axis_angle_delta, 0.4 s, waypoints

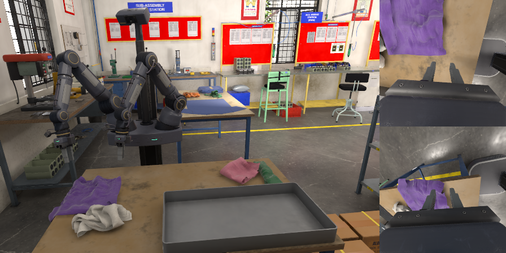R 392 -366 124, 21 12 -97, -97 15 -19, 35. L 396 -105 122, 16 -13 -98, -99 2 -16, 35. Base. Camera 1581 164 665, -95 7 -32, 9 100 -3

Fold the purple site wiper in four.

right position: -0.5 0.6 -1.1; rotation: 0.03 -0.14 -0.99 28.0
left position: 0.9 -0.6 -1.7; rotation: 0.35 0.38 -0.85 6.4; gripper: 2.9
base: 0.0 0.0 0.0
